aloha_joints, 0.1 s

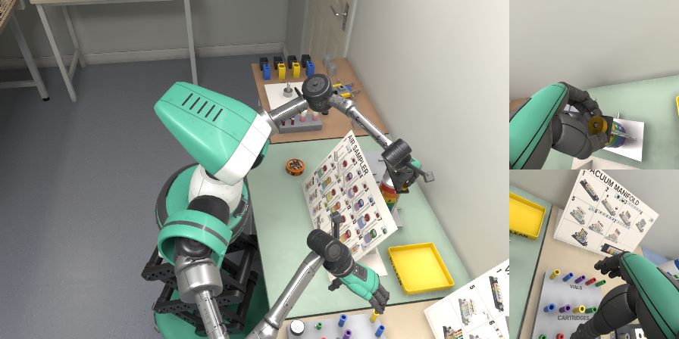R joints 86 60 -46 122 -110 101 -129, 474 -214 248, 0 0 -100, 100 0 0, 96, tips 15 -12 123, 21 106 124, 4 106 125, -13 107 122, -28 104 102. L joints 132 33 -114 86 81 -96 100, 594 214 220, -1 0 -100, -58 -81 0, 23, tips 16 -29 124, 24 -67 125, 6 -67 125, -10 -40 60, -21 -39 54. Torso joints 218. Base. Camera 336 -745 1188, -16 67 -72, 97 25 2
[2.297, 0.580, -1.982, 1.503, 1.414, -1.668, 1.743, 0.24, 0.016, -0.029, 0.124, 0.024, -0.067, 0.125, 0.006, -0.067, 0.125, -0.010, -0.040, 0.060, -0.021, -0.039, 0.054, 1.507, 1.045, -0.803, 2.127, -1.918, 1.756, -2.251, 1.00, 0.015, -0.012, 0.123, 0.021, 0.106, 0.124, 0.004, 0.106, 0.125, -0.013, 0.107, 0.122, -0.028, 0.104, 0.102, 0.218, 0.000, 0.000, 0.000]

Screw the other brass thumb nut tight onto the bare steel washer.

[2.325, 0.764, -1.962, 1.670, 1.372, -1.405, 1.333, 0.08, 0.016, -0.044, 0.120, 0.022, -0.060, 0.123, 0.006, -0.060, 0.123, -0.010, -0.040, 0.058, -0.021, -0.039, 0.053, 1.512, 1.043, -0.802, 2.126, -1.917, 1.761, -2.251, 1.00, 0.015, -0.012, 0.123, 0.021, 0.106, 0.124, 0.004, 0.106, 0.125, -0.013, 0.107, 0.122, -0.028, 0.104, 0.102, 0.216, 0.000, 0.000, 0.000]
